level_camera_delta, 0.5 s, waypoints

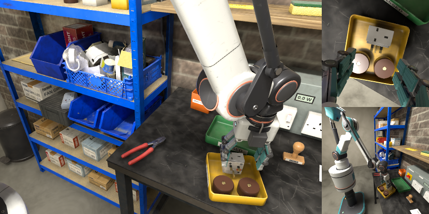R 223 439 443, 2 99 17, 99 0 -12, 78. Camera 493, 1 54 84, 100 -2 0

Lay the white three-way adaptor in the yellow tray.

R498488472500500500500
